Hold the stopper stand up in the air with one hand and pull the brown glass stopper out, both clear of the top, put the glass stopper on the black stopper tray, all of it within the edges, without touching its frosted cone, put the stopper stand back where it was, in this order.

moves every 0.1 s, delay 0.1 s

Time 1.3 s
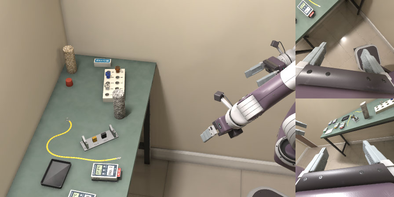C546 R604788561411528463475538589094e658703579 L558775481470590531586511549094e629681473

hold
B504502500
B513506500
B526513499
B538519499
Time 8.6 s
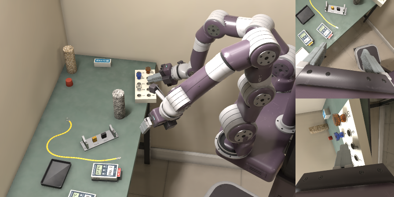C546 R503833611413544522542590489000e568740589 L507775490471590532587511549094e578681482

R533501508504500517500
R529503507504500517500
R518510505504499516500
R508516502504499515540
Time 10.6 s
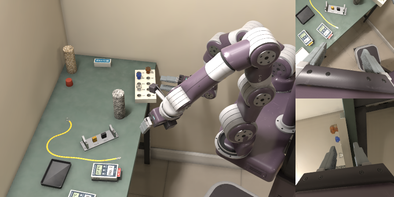C546 R515842615403500524500600500046e575774599 L507775490471590531587511549094e578681482

R492499502
R484499504
R480498505
R482498505
R489498503
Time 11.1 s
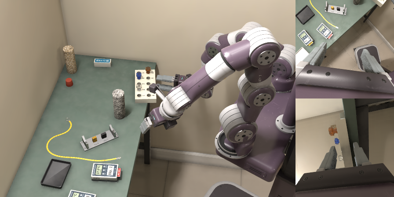C546 R509842617403500524500600500046e573775598 L507775490471590531587511549094e578681482

R496499501
hold
hold
R501499500500500500473
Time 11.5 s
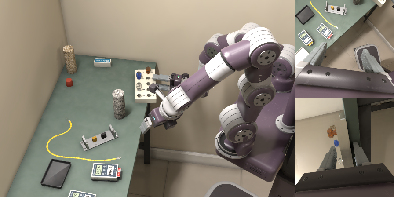C546 R506842617403500524500600500046e572775597 L507775490471590531587511549094e578681482

hold
hold
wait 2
R506498499500500500493
R510498498
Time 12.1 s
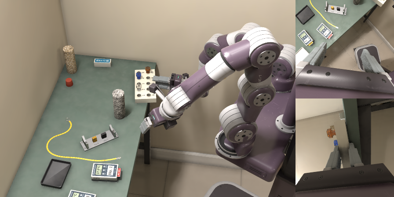C546 R506842617403500524500600500025e572775597 L507775490471590531587511549094e578681482

R509499498
R505499499500500501517
hold
R501499500
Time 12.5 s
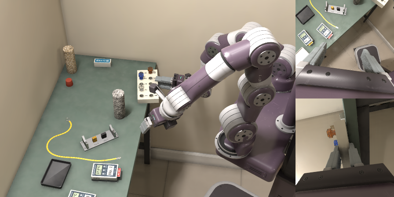C546 R509842617403500524500600500043e573774598 L507775490471590531587511549094e578681482

hold
hold
hold
R496499500500500500503 L498502521502500501460
R491499501 L495506543504500501460
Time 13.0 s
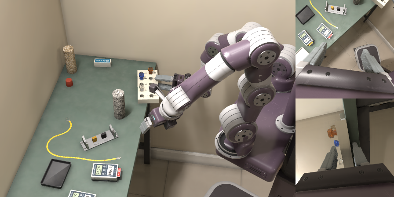C546 R509842617403500524500600500042e573774598 L507775491470590532587511549093e578681482

R492499501 L494508553505500501461
R497500500500500500467 L494507554505500502500
L495507554506500502500
L495507553506500502500
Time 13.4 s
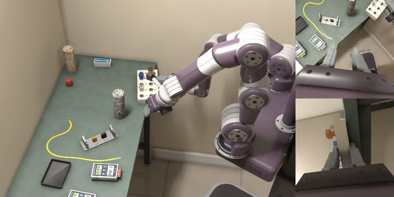C546 R506842617403500524500600500026e572775597 L504779513469588536586510549040e573682481

R500498500 L495506553506500502500
R500496500 L495506553506500502500
R500485500 L495507553506500501500
R498473500 L494507552506500501500
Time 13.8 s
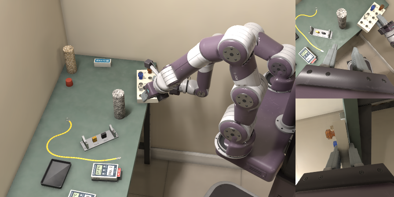C546 R506841617403500524500600500025e572774597 L501783535467585542586508551040e563683487

R491467502500503501500 L494506552506501502500
R483468504500507501500 L494506552506501502500
R474472506500510501500 L494506552506500502500
R468474507500512501500 L494507552506500502500
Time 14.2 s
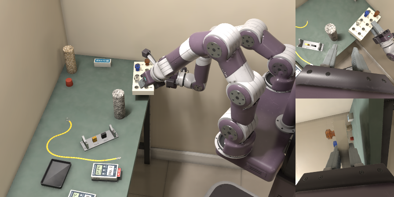C546 R500828619405500532500600500025e568761593 L497787560466581548586506551040e553691500

R466475507500514500500 L494507552506500502500
R469476507500513500500 L494507552506500502500
R481484503500508501500 L495508552506500502500
L495508552506500502500
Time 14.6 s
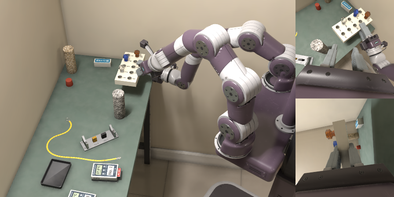C546 R487820622412500548500600500025e562756585 L494792582464576554586504552040e548701512

R500498500 L495508553506500502500
L494508553506500502500
L494508552506500502500
L493508551506501502500
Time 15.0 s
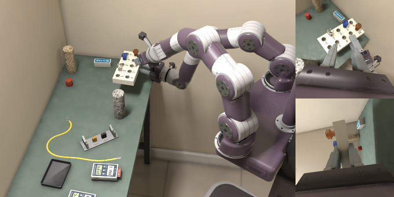C546 R487819623412500548500600500025e562756584 L492796601462572558585503552040e545709522

L494508551505500502500
L494508551505500502500
L494508549506500502500
L494507546506500502500
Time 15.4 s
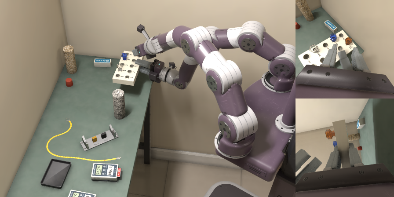C546 R487820623412500548500600500025e562756584 L489800622461568562585501552040e541720536

L495504533
L498501515
hold
hold
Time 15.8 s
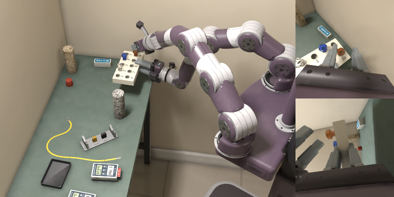C546 R487820623412500548500600500025e562756584 L488803633460565565585500552040e539728545

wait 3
L501499498
hold
hold
L501501498
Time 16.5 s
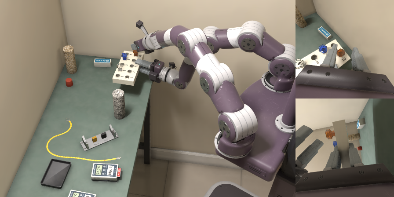C546 R487819623412500548500600500025e562756584 L487802633460565565585500552040e539728545

L496509501
L491517504
L492520503
L496518501
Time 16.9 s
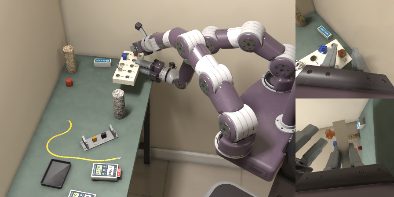C546 R487819623412500548500600500025e562756584 L485806634460565565585500552040e538732546

L500511499
hold
hold
hold
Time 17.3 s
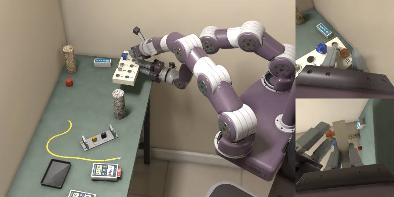C546 R487819623412500548500600500025e562756584 L484811635460565565585500552040e537737547

L501500499501500500475
hold
hold
hold
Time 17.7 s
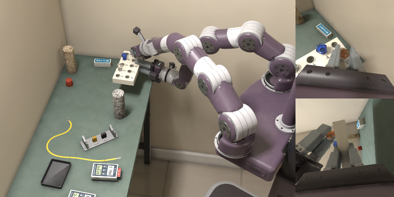C546 R487819623412500548500600500025e562756584 L484811635460564565585500552026e537737547

hold
L501497498
L501494498
L501491498
L502489498
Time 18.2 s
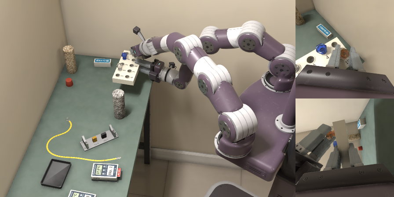C546 R487819623412499548499600501025e562756584 L484811635460564565585500552026e537737547

L502486498
L502483498
R501499499499500500500 L502484497
L501482498e501491497
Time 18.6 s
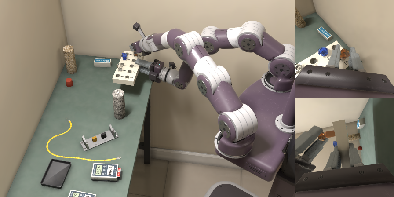C546 R487820623412500548500600500025e562756584 L484804635460564566585500552025e537731546

L501487498e501496497
R501500499 L502491498
hold
hold
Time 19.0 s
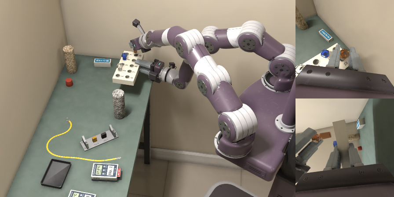C546 R487819623412500548500600500025e562756584 L484801635460564566585500552025e537729545

hold
hold
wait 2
L503499499
hold
